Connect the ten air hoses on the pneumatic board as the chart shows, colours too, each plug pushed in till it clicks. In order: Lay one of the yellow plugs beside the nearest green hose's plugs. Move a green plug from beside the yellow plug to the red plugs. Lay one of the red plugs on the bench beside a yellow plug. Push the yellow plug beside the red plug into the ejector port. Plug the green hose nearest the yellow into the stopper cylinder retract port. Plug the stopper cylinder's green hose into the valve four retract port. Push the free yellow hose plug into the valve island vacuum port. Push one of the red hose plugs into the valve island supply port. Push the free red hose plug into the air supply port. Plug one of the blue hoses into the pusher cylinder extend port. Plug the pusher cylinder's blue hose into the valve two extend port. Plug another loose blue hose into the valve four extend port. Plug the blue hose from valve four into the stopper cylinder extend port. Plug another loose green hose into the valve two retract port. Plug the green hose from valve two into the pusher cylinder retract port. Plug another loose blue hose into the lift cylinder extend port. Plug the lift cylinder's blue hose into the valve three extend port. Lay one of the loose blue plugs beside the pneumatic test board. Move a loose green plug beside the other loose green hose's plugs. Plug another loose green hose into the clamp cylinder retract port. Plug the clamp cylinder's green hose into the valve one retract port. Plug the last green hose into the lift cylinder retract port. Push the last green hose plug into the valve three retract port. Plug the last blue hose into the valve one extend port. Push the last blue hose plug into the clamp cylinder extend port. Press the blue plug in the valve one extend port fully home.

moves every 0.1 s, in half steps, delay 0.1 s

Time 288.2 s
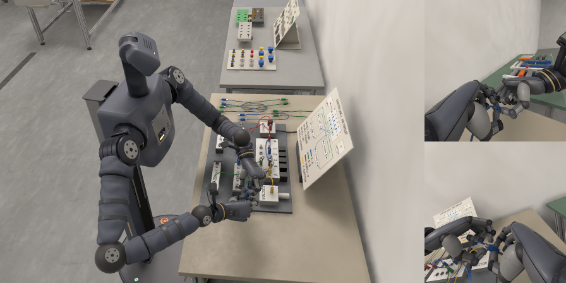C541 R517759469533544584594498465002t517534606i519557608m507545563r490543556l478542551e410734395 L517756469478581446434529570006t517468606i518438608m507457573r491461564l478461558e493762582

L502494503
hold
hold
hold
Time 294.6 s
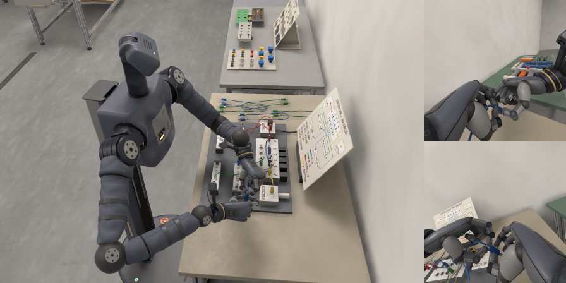C541 R517759469533544584594498465008t517529607i518560608m507545563r490543556l478542551e410734395 L517756469480580444434531568000t518463605i519444607m507455563r490458556l478459551e492763582

Rm500500506r500498507l501498505
Rm500500506l501499503
R499498498r500500504l500500502
R494494489m500500503r500500502l500500502
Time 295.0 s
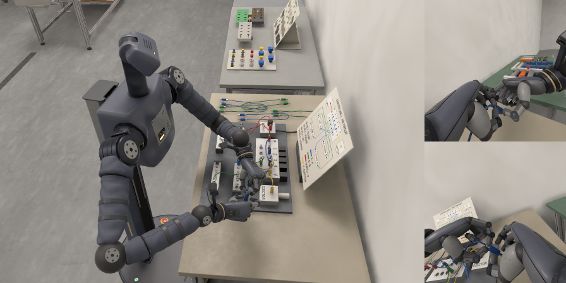C541 R517759469533544584594498465012t517528606i517566608m507544571r490540563l479539556e410734395 L517756469480580444434531568000t518463606i519445608m507455563r490457556l478458551e492763582

R490488477r500500502
R482476456m499500501
R473466438497500500500r500500501l500500502 L498500504
R466464428482498503500m500500501r500500501 L493504520504504502500
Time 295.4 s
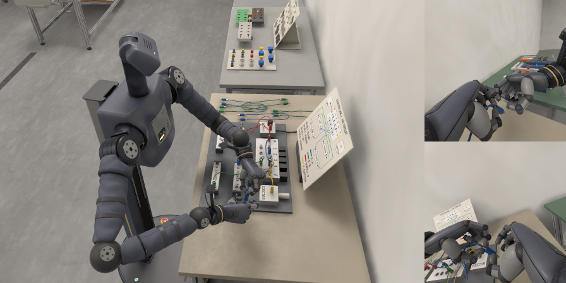C541 R515756464533544584593498465012t517528606i517566608m506544573r490540565l478539558e407727392 L517756469480580444434531568000t518463606i519445608m507455563r490457556l478458551e492763582

R461466429463496508500l501500501 L488510544507510502500
R462472433453494511500 L483514573513520500500
R461480442450490513500 L475516597516528498500
R460486440449486516500 L472512609515532493500
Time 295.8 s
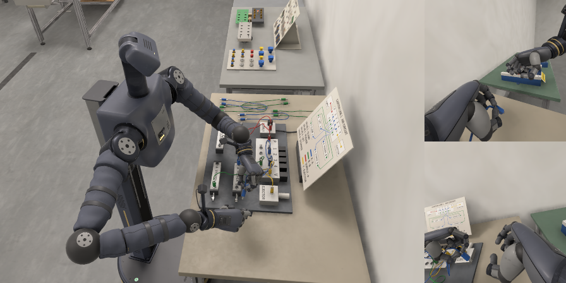C541 R507750447529563572594494467012t517528606i517566608m506544574r490540566l479539559e398706388 L514758479475583450439526575000t518463606i519445608m507455563r490457556l478458551e493761591

R459490433452482519500 L469508614514534489500
R462494436458480517500 L463502616515534486500
R466498443464482515500 L458500617515532486500
R475500454473486511500 L456500617516530485500
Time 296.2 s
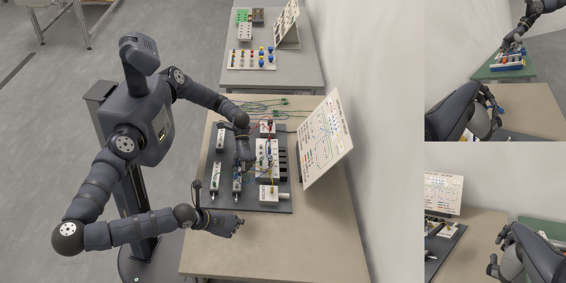C541 R497749433512587548598497481012t517528606i517566608m506544574r490540566l479539559e392699388 L507760503472590466461521589000t518463606i519445608m507455563r490457556l478458551e492751614

R483500468480490507500 L454498615516528485500
R489500483 L452502615515526483500
R496500495496498501500 L452508615515526483500
R500500500 L454528611514526482500
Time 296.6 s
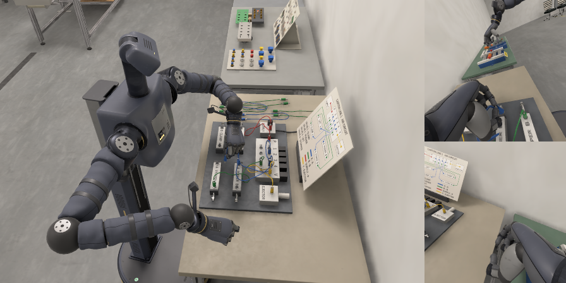C541 R493749425504594535599500488012t517528606i517566608m506544574r490540566l479539559e389697389 L498761529479596482482514597000t518463606i519445608m507455563r490457556l478458551e484737636

L458552600511524484500
L468574574509518488500
L480586546505512494500
L490574523503506498500
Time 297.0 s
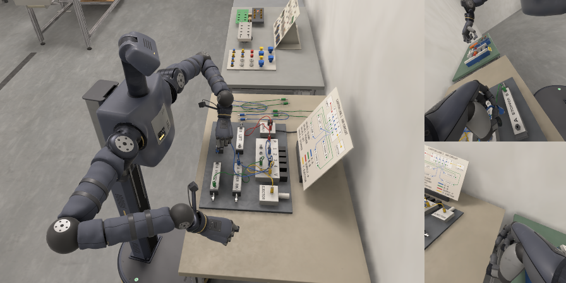C541 R493749425504594534599500489012t517528606i517566608m506544574r490540566l479539559e390697389 L489771550488599492499508600000t518463606i519445608m507455563r490457556l478458551e471715652

L497554510502502499500
L500528503
L498508501
hold
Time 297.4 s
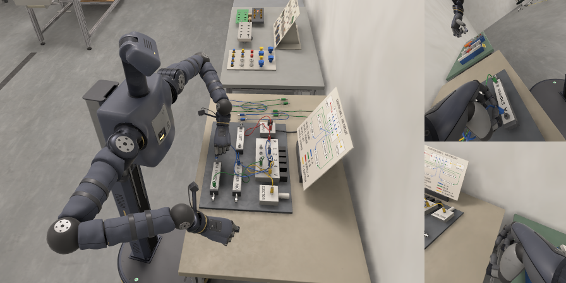C541 R493749425504594534599500489012t517528606i517566608m506544574r490540566l479539559e390697389 L488783553489599494502506600000t518463606i519445608m507455563r490457556l478458551e470717652

hold
hold
hold
hold
L499512498501500492500
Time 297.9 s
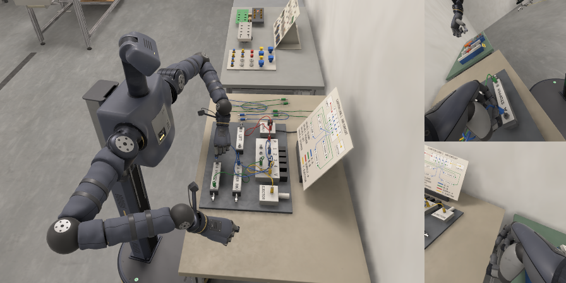C541 R493749425504594534599500489012t517528606i517566608m506544574r490540566l479539559e390697389 L488783553489599494502506600000t518463606i519445608m507455563r490457556l478458551e470717652

L499524498502498486500
L499522498500498490500
L500516500
L500512500
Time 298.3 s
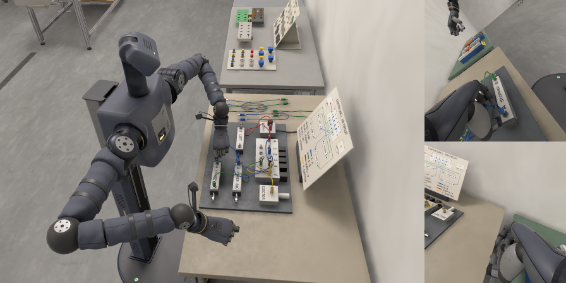C541 R493749425504594534599500489012t517528606i517566608m506544574r490540566l479539559e390697389 L488787553496600495502506600000t518463606i519445608m507455563r490457556l478458551e469719652

L500510500
L500510500
L500514503
R500500500 L500518503
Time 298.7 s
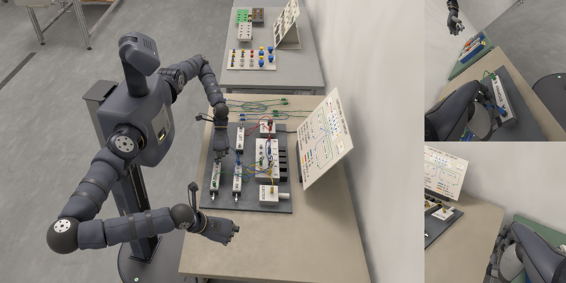C541 R493749425504594534599500489012t517528606i517566608m506544574r490540566l479539559e390697389 L488789553496600494502506600000t518463605i519444607m507455562r490457556l478458551e468720652

L500522503
hold
hold
hold
L501512504
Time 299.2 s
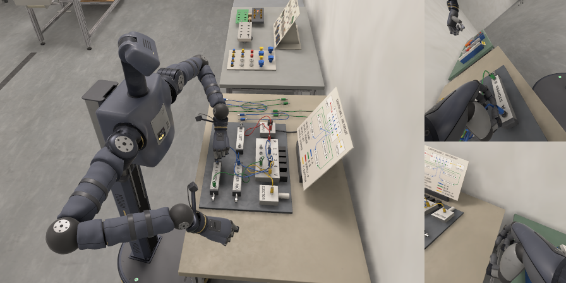C541 R492749425504594534599500489012t517528606i517566608m506544574r490540566l479539559e390697389 L488789553497600494502506600000t518463604i519444606m507455562r490457556l478458551e468720652

L501504504
L500496503
L500488503
L500482500
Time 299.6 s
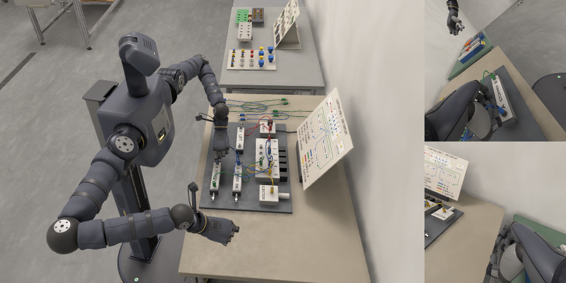C541 R493749425504594534599500489012t517528606i517566608m506544574r490540566l479539559e390697389 L488789553496600494502506600000t518463605i519444607m507455562r490457556l478458551e469720652

L500482500
hold
hold
L500500500
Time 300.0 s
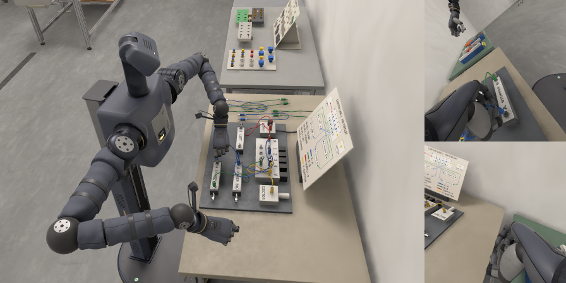C541 R493749425504594534599500489012t517528606i517566608m506544574r490540566l479539559e390697389 L488785553496600494502506600000t518463606i519444608m507455562r490457556l478458551e469717652

hold
hold
L500510500
L500518500498500501500
L500518500
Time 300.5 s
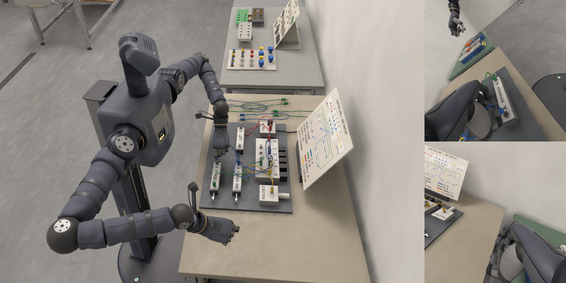C541 R493749425504594534599500489012t517528606i517566608m506544574r490540566l479539559e390697389 L488786553496600494502506600000t518463606i519444608m507455562r490457556l478458551e469718652

L500512500
L500510500
L501514502
L501518502
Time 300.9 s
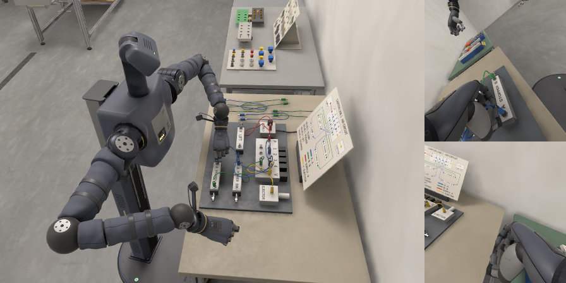C541 R493749425504594534599500489012t517528606i517566608m506544574r490540566l479539559e390697389 L488789553496600493502507600000t518463605i519444607m507455562r490457556l478458551e468720652

L500522503
hold
hold
hold
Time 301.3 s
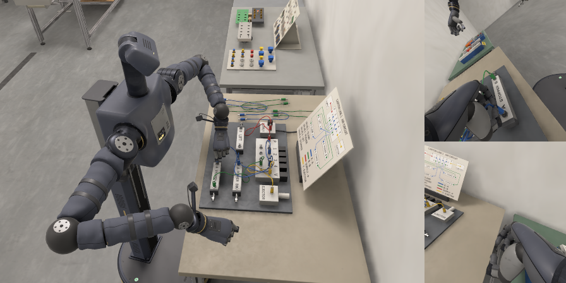C541 R492749425504594534599500489012t517528606i517566608m506544574r490540566l479539559e390697389 L488789553496600493502507600000t518463604i519444606m507455562r490457556l478458551e468720652

L498512504
L498504504
L500496503
L501490502
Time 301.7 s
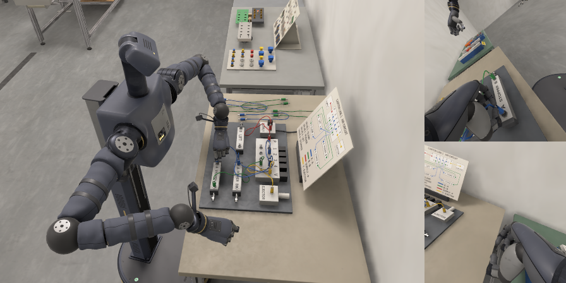C541 R493749425504594534599500489012t517528606i517566608m506544574r490540566l479539559e390697389 L488789553496600494502507600000t518463605i519444607m507455562r490457556l478458551e468720652

L500484500
L500482500
hold
L500496500
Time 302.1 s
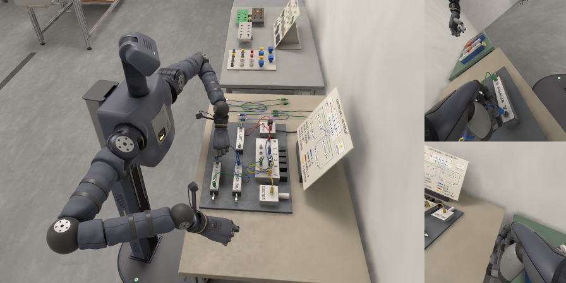C541 R493749425504594534599500489012t517528606i517566608m506544574r490540566l479539559e390697389 L488786553496600494502506600000t518463606i519444608m507455562r490457556l478458551e469718652

hold
hold
hold
L499510498
L499518498
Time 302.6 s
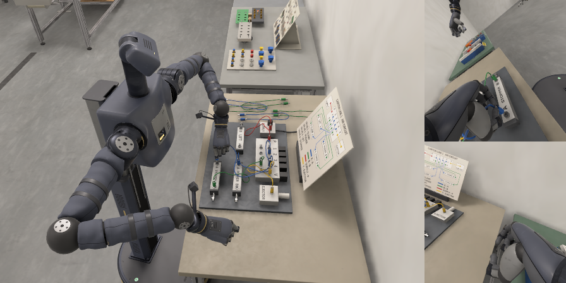C541 R493749425504594534599500489012t517528606i517566608m506544574r490540566l479539559e390697389 L488785553496600494502506600000t518463606i519444608m507455562r490457556l478458551e469717652

L500518500
L501512502
L501510502
L498514501
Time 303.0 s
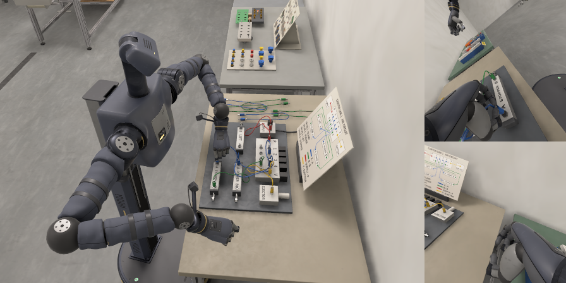C541 R493749425504594534599500489012t517528606i517566608m506544574r490540566l479539559e390697389 L488789553496600493502507600000t518463606i519444607m507455562r490457556l478458551e469720652

L498518501501500502500
L500522503
hold
hold
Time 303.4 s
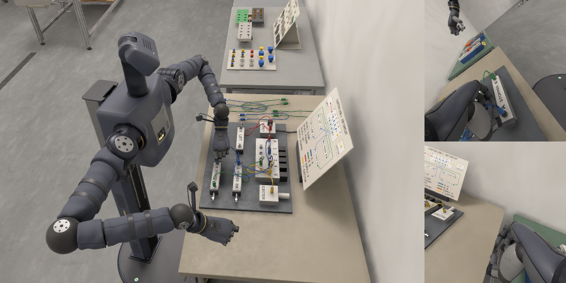C541 R492749425504594534599500489012t517528606i517566608m506544574r490540566l479539559e390697389 L488789553496600493502507600000t518463604i519444606m507455562r490457556l478458551e468720652

hold
L499508506
L499500506
L501496504
L501494502
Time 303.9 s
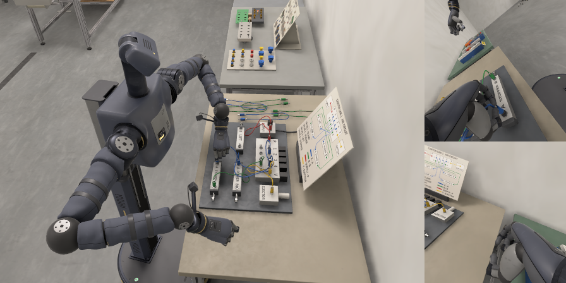C541 R493749425504594534599500489012t517528606i517566608m506544574r490540566l479539559e390697389 L488789553495600494502506600000t518463605i519444607m507455562r490457556l478458551e469720652

hold
hold
L500504500
L500508500
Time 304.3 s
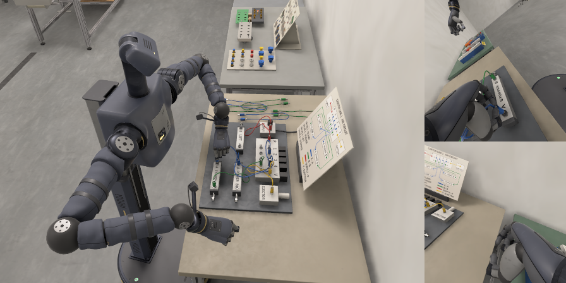C541 R493749425504594534599500489012t517528606i517566608m506544574r490540566l479539559e390697389 L488788553495600494502506600000t518463606i519444608m507455562r490457556l478458551e469719652

L500510500
L498512501
L498514501
L500516503
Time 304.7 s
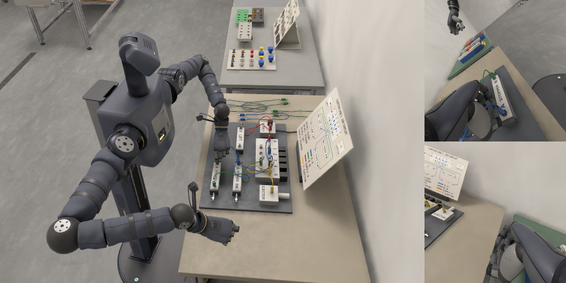C541 R493749425504594534599500489012t517528606i517566608m506544574r490540566l479539559e390697389 L488789553495600494502507600000t518463605i519444608m507455562r490457556l478458551e468720652

hold
hold
hold
L500514503
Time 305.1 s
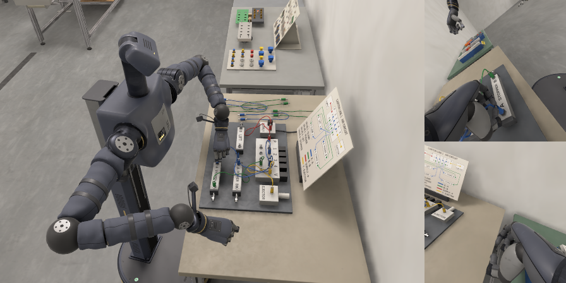C541 R493749425504594534599500489012t517528606i517566608m506544574r490540566l479539559e390697389 L488790553495600493502507600000t518463605i519444607m507455562r490457556l478458551e468720652

L500522503
L500526503
L501530504
L501528504
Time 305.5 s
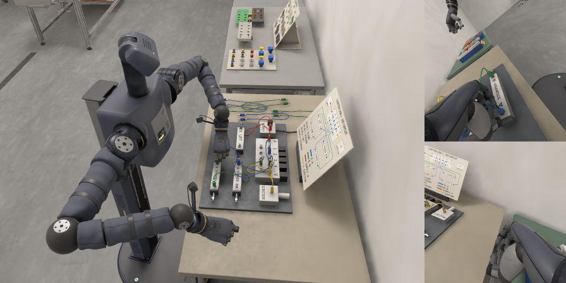C541 R492749425504594534599500489012t517528606i517566608m506544574r490540566l479539559e390697389 L488792553495600493502507600000t518463604i519444606m507455562r490457556l478458551e468722651

L501530504
L501530504
hold
L502530506
L500530507
L499530506
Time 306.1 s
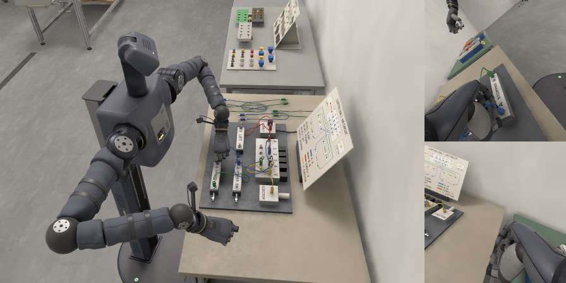C541 R492749425504594534599500489012t517528606i517566608m506544574r490540566l479539559e390697389 L488793553496600493502507600000t518463603i519444605m507455562r490457556l478458551e468722651

hold
L498528504
L500528503
L500520503
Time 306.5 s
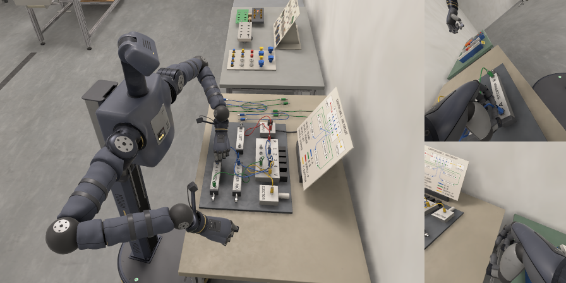C541 R492749425504594534599500489012t517528606i517566608m506544574r490540566l479539559e390697389 L488793553496600493502507600000t518463603i519444605m507455562r490457556l478458551e468722651

L500510503
L498504501
L498498501
L498498501
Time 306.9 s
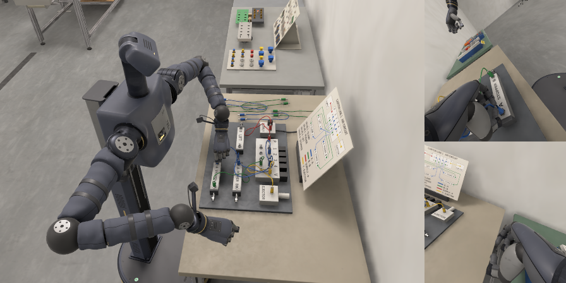C541 R493749425504594534599500489012t517528606i517566608m506544574r490540566l479539559e390697389 L488792553495600494502506600000t517463604i519444607m507455562r490457556l478458551e468722651

hold
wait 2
Lt501495498i501505497m500500501r500500501
Lt500502500i499497499m500501505r500501504l501502503
Lt500509502i499489500m500502510r500502508l501502506
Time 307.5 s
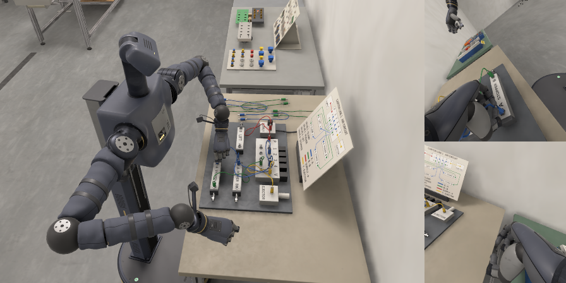C541 R493749425504594534599500489012t517528606i517566608m506544574r490540566l479539559e390697389 L488792553495600494502506600000t517463606i519444608m507455563r490457556l478458551e468721651

Lt499512501i498487500m500500508r500502505l501502507
Lt500512502m499500506r500500502
Lm499500504r500500502l500501503
Lt500502499
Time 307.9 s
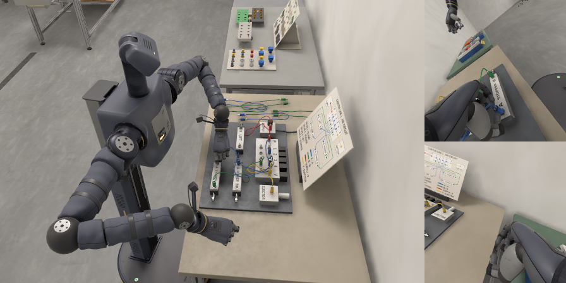C541 R493749425504594534599500489012t517528606i517566608m506544574r490540566l479539559e390697389 L488792553495600494502506600016t517475607i517431607m506456573r490459562l479461558e468721652

Lt500500499m500500501r500500502
L500498500t499506499i499493500r500500502
L500494500
L500490500t499507500i499493500
L500486500t499509509i499488512
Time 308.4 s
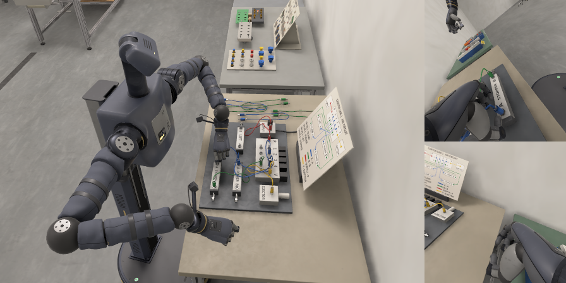C541 R493749425504594534599500489012t517528606i517566608m506544574r490540566l479539559e390697389 L488791553495600494502506600023t517479606i516427608m506456574r490459565l479461560e468721652

L500480500t499512515i499490516
L500476500t500510514i500493512
L500472500t499505508i500497505
L500466500
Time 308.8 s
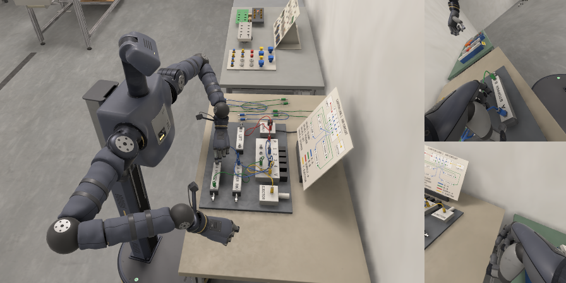C541 R493749425504594534599500489012t517528606i517566608m506544574r490540566l479539559e390697389 L488787553495600494502506600044t516493620i515413623m506456574r490459566l479461560e469718652

L501462502t500501501
L503458500
L513452498500496500500
L528448497501488504500t500501500
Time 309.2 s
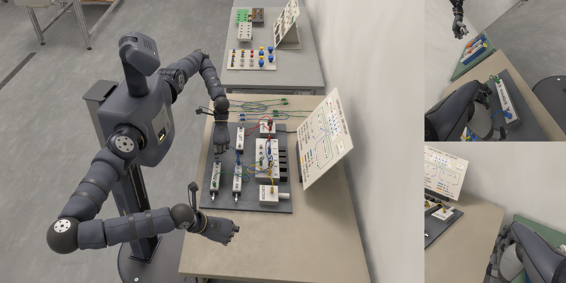C541 R493749425504594534599500489012t517528606i517566608m506544574r490540566l479539559e390697389 L488780554495600494502506600046t515495624i515411624m506456574r490459566l479461560e469712653

L544448499500474507500
L558452504501458512500
L568458514501450514500t500496495i500507488
L574460524498446514500t501490487i501512483
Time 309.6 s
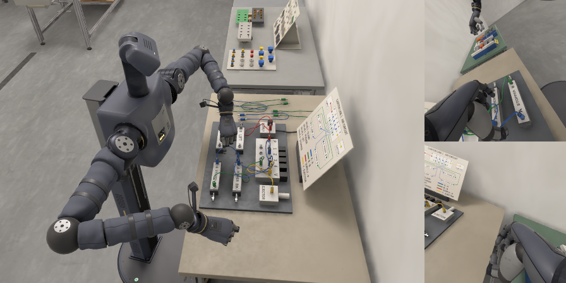C541 R493749425504594534599500489012t517528606i517566608m506544574r490540566l479539559e390697389 L497768553491599493482505598047t515496624i515411624m506456574r490459566l479461560e471708654

L577462529495446514500t500489484i501510486
L578464533495446514500t501490488i502509494
L579464535495446514500t501490494i502510499
L579464538494446512500t501490499i501505500
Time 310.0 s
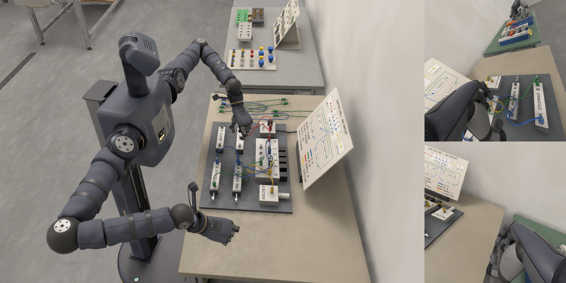C541 R493749425504594534599500489012t517528606i517566608m506544574r490540566l479539559e390697389 L513759559484598486444503583028t516483608i516425608m506456574r490459566l479461560e469699655

L575466536493450510500t501491500i500505500
L567470535492454509500t499503500i499501500
L553474527492462506500t499503499i500504499m500500498r500500499l500499498
L540482520495472504500t500500499i500502500m501500500r500501500l501500500
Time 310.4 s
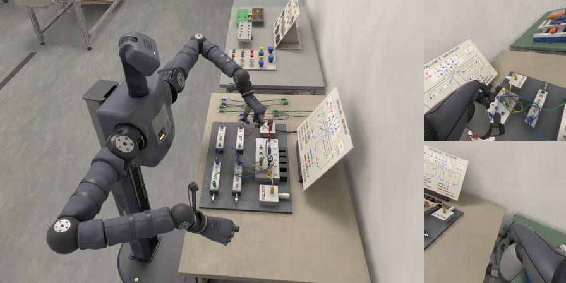C541 R493749425504594534599500489012t517528606i517566608m506544574r490540566l479539559e390697389 L528753566483595476420501560014t517473607i517432608m506456574r490459566l479461560e468694655

L524490512497484502500t501497500m500500501l500500501
Lt501496500m500500501r500500501l500500501
Lt500499500i500502499
Lt500497499i501505498m500500498r500500499l500500498
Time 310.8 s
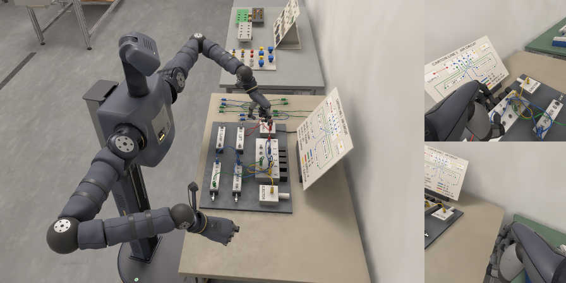C541 R493749425504594534599500489012t517528606i517566608m506544574r490540566l479539559e390697389 L535749569485594469410500544014t517475606i517434608m506456574r490460566l479461560e468694655

Lt500500499i500501500m499500500r499500500l501500500
R500496500 L500496500t500499501i500499501m500500501
R500482500e500482500 L500482500m500500501r500500501l500500501e500484500
R500468500e500466500 L500468500t500499501e500468500
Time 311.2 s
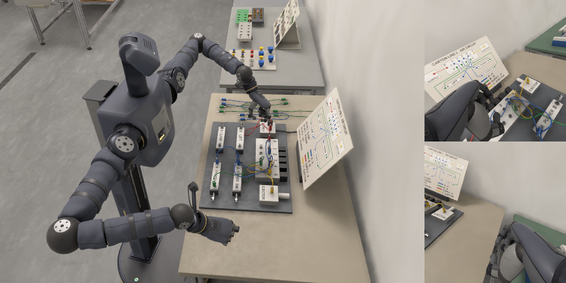C541 R493749425504594534599500489012t517528606i517566608m506544574r490540566l479539559e390697389 L535749569485594469410500544011t517473606i518436608m506457574r490460566l479461559e468694655

R500462500e500458500 L500462500e502460499
R498470501e500468500 L498470501e502468499
R500484500e500482500 L500484500e500484500
Re498496501
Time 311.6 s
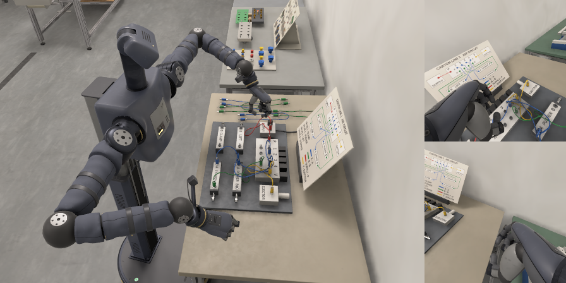C541 R493741425504594534599500489012t517528606i517566608m506544574r490540566l479539559e390690389 L535742569485594469410500545011t517472607i518435608m506456574r490460566l478461560e468687655

hold
hold
hold
hold
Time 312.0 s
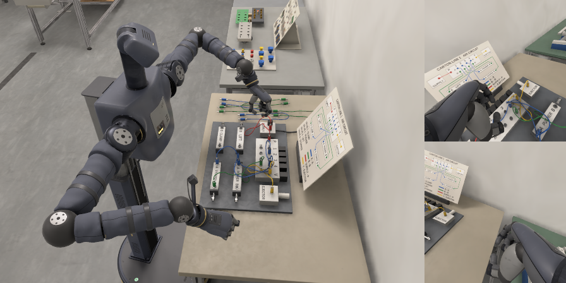C541 R493741425504594534599500489012t517528606i517566608m506544574r490540566l479539559e390689389 L535741569485594469410500545011t517472607i518435608m506456574r490460566l478461560e468686655

B500500503
R500500500 B500500508
B500500515
B500500522
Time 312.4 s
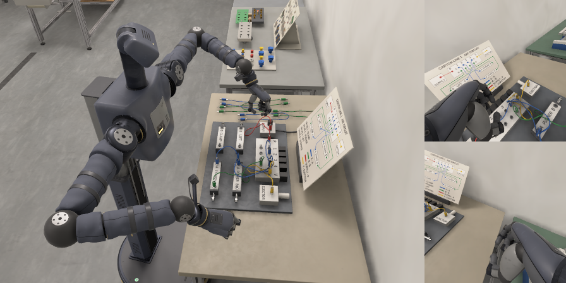C541 R494741426503594534600500490012t517528606i517566608m506544574r490540566l479539559e391689389 L535741571486594469410500543011t517472607i518435608m506456574r490460566l478461560e467686656

L500500503 B500500528
R501500502 B500500534
R501500502 B500500540
L498500501 B500500547
